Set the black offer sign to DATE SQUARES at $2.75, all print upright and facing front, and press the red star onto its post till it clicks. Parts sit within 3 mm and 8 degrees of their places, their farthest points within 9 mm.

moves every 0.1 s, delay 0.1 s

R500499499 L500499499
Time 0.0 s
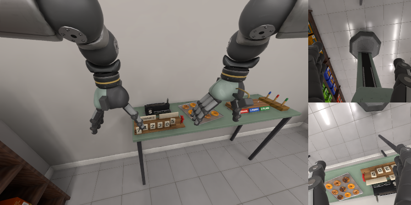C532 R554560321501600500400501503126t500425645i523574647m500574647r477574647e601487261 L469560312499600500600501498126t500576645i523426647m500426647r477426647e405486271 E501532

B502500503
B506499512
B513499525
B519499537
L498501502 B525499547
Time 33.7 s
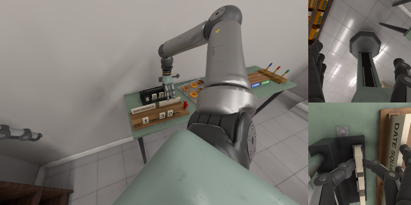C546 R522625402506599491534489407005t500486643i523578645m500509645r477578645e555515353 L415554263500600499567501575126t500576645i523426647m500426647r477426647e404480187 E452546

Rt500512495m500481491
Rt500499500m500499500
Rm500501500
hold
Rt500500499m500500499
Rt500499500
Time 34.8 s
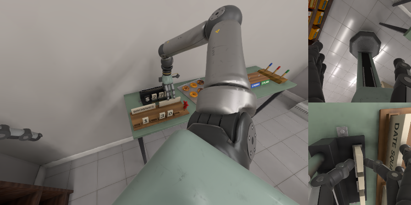C546 R522625402506599491534489407015t500482643i523578645m500514645r477578645e555515353 L415554263500600499567501575126t500576645i523426647m500426647r477426647e404480187 E452546

R500495498500503500500
R500490497500508500500t500497501i500508496m500505501r500508496
R500483495500516500500t500494501i500513493m500507501r500514493
R500481492500525500500i500514492m500507501r500514492
R500485490500535500500t500495501i500513492r500513491
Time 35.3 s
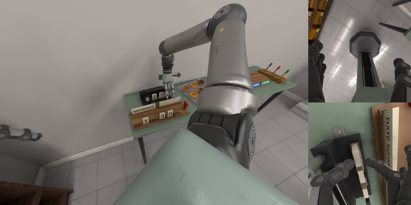C546 R522619400504599490510489401023t500479644i523589639m500520646r477589639e559514351 L415554263500600499567501575126t500576645i523426647m500426647r477426647e404480187 E452546

R501492489500540500500i500510493r500512491
R500496488500544500500i500508493m500502500
R500498488500545500500i500505495r500506496
R500499487499546500500i500504497
R499499487500546501500r500501499e524515493
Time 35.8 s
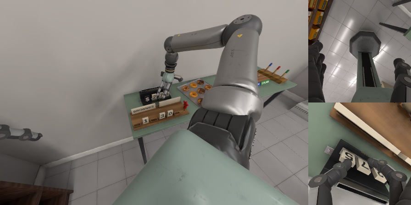C546 R522617394494599490434489425029t500476645i523602630m500522646r477602630e574522348 L415554263500600499567501575126t500576645i523426647m500426647r477426647e404480187 E452546

R499499487500546500500e521507491
R499498486500545500500r500502498e518506491
R499499486500546500500e517506491
R499499487500546500500e515504491
R499499487500547500500e511497491
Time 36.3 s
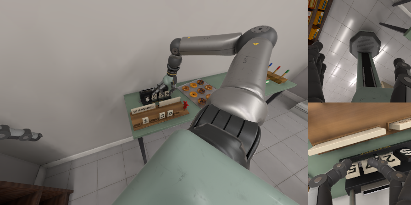C546 R521618388489599499401489502029t500476645i523603629m500523646r477601631e585526343 L415555263500600499567501575126t500576645i523426647m500426647r477426647e404480188 E452546

R499499487500546500500e509499493
R499498487500545500500
R499498487500545500500e503498497
R500499488500544500500e498491498
R500500489501539499500
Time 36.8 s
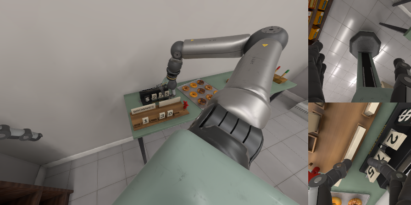C546 R521618382492599509437488576029t500476645i523603629m500523646r477601631e587525340 L415555263500600499567501575126t500576645i523426647m500426647r477426647e404480188 E452546

R500502491501530500500
R500503494500520500500
R500503496500511500500
R500502497500505500500
R500500498
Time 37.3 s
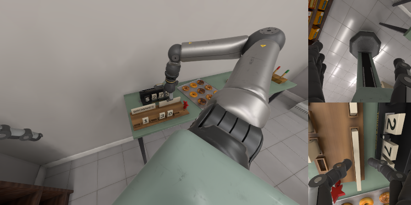C546 R521620380496599512466488593029t500476645i523603629m500523646r477601631e587527341 L415555263500600499567501575126t500576645i523426647m500426647r477426647e404480188 E452546

hold
hold
R501501498
R502503498
R502507498500501500500
R502512498t500502500m500499500r500502498
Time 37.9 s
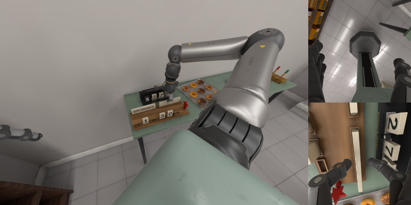C546 R521621380496599511466488593029t500476645i523603629m500523646r477601631e587528342 L415555263500600499567501575126t500576645i523426647m500426647r477426647e404480188 E452546

R502515498t500505500m500496500
R501514498
R501509499t500504500m500496500
R501505499t500503499m500496499
Rt500509497i500498502m500487496r500500499
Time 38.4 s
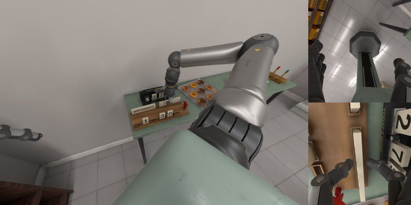C546 R522628380496599511467488594020t500481645i523603629m500518646r477600632e587531343 L415555263500600499567501575126t500576645i523426647m500426647r477426647e404480188 E452546

Rt500501500i500500499m500499500r500503498
Rt500504499i500499501m500495499r500502498
Rt500497501i500502498m500505502r500504496
Rt500497501r500504496
Rt500499501i500502498r500504496
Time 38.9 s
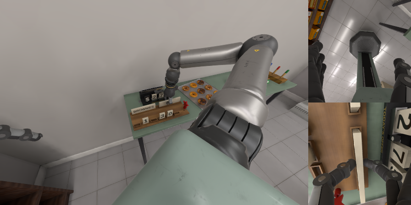C546 R522628380496599511467488594013t500484644i523601631m500514646r477599633e587532343 L415555263500600499567501575126t500576645i523426647m500426647r477426647e404480188 E452546

Rt500503501m500501501
hold
Rt500505500
Rt500504498m500492497r500504497
Rt500515493i500500499m500476489r500501499
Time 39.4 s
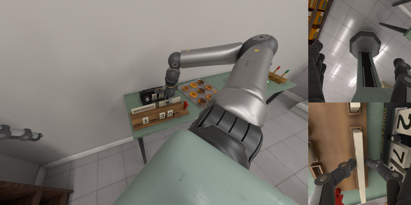C546 R522628380496599511467488594012t500486645i523600632m500516647r477599633e587532343 L415555263500600499567501575126t500576645i523426647m500426647r477426647e404480188 E452546

Rt500499500i500503497m500500501r500504497
Rt500510496i500502498m500488495r500501499
Rt500520490i500500499m500472485r500497502
Rt500527485i500497503m500462475r500493506
Rt500525485i500495504m500463476r500493505
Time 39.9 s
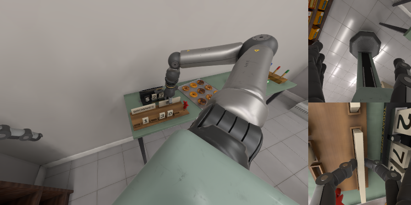C546 R522628380496599511467488594006t500489644i523596634m500513646r477597634e587532343 L415555263500600499567501575126t500576645i523426647m500426647r477426647e404480188 E452546

R500497498t500524486i500495503r500495504
R500494498t500523487i500495504m500464478r500495503
R500488498i500495503r500494504
R500480499500498500500i500493504m500465478
R499469502500491500500i500495503r500494504e499481494
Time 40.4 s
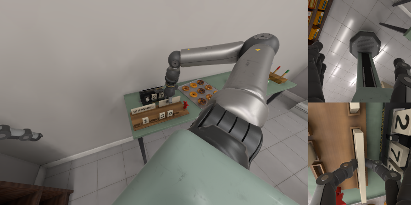C546 R522625379496599511467488593005t500490643i523590639m500513646r477589639e587529342 L415555263500600499567501575126t500576645i523426647m500426647r477426647e404480187 E452546

R498461505500484500500t500522488i500494503e496467490
R495458508500474501500i500494503e491461489
R493457511500464501500r500499500e489465490
R491459514499458501500i500495502m500465479r500501499
R491463515499455500500i500496502r500500499
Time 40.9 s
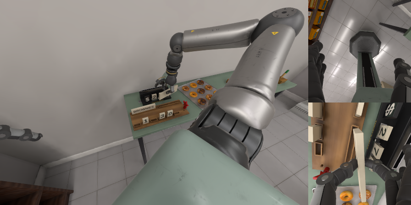C546 R519604384490599508428488568005t500490643i523581644m500513646r477584643e583511337 L415555263500600499567501575126t500576645i523426647m500426647r477426647e404480188 E452546

R491471516500454500500r500497501
R490480516500452501500
R490489516499453501500r500495503
R490495516499453500500r500495502
R490498515500453500500
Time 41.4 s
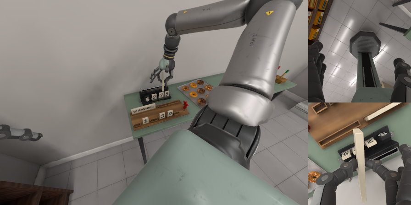C546 R513592393488599495402488488005t500490643i523578645m500513646r477581644e566500339 L415555263499600499567501575126t500576645i523426647m500426647r477426647e404480188 E452546

R490498515500453500500
R490498515500453500500e454494509
R490499516500452500500e458504513
R490504516500453500500e462511516
R490509515500454499500e465516516
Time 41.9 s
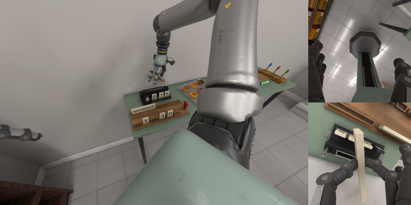C546 R507592403498599487449488415005t500490643i523578645m500513646r477577645e543498345 L415555263499600499567501575126t500576645i523426647m500426647r477426647e404480188 E452546

R491517514501455499500e469519515
R491523512501457500500e474520514
R493524510501465500500e479517511
R494521507501474500500
R496514503501484500500
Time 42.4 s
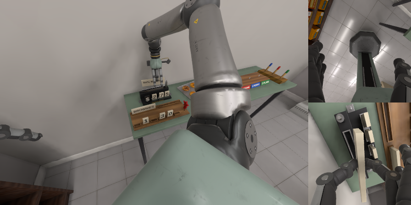C546 R502604410509599489521488403005t500490643i523578645m500513646r477577645e531507351 L415555263499600499567501575126t500576645i523426647m500426647r477426647e405480187 E452546

R499506500501493500500
R500501499500497500500
hold
hold
R500499498500500501500
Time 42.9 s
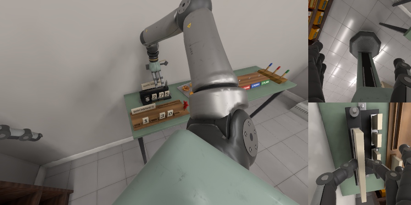C546 R501607411510599490532488406005t500490643i523578645m500513646r477577645e529508352 L415555263500600499567501575126t500576645i523426647m500426647r477426647e404480187 E452546

R500499498500500502500
R500500498500500503500
R500501498499500503500
R499503498499499502500
R499504498
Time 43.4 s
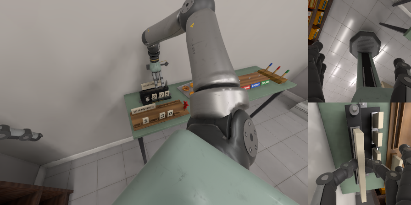C546 R501608411506599489533488406005t500490643i523578645m500513646r477577645e532509352 L415555263500600499567501575126t500576645i523426647m500426647r477426647e404480187 E452546

R499505498
R499504498
R499504498
R500504498
R500505498500500502500
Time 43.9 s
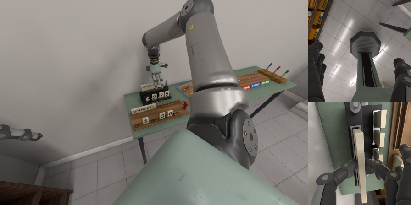C546 R501611411506599489534488407005t500490643i523578645m500513646r477577645e532510353 L415555263500600499567501575126t500576645i523426647m500426647r477426647e404480187 E452546

R500506499499500504500
R500506499498500504500
R500505498499500504500
R499503498
R499504497
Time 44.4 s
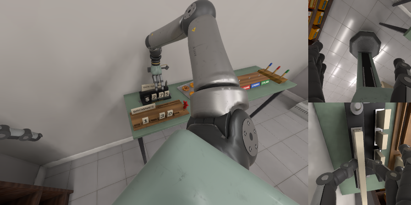C546 R501614411500599488534489407005t500490643i523578645m500513645r477577645e535512354 L415555263500600499567501575126t500576645i523426647m500426647r477426647e404480187 E452546

hold
hold
R500502498m500464478
R501500498
R501499498
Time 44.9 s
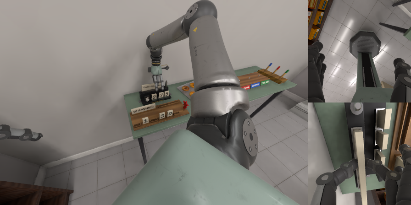C546 R501614412500599488534489407005t500490643i523578645m500513645r477577645e536512354 L415555263500600499567501575126t500576645i523426647m500426647r477426647e404480188 E452546

R501498498
R501498498500500499500
R500499498501500497500
R499500498502500496500
R499500498502500495500
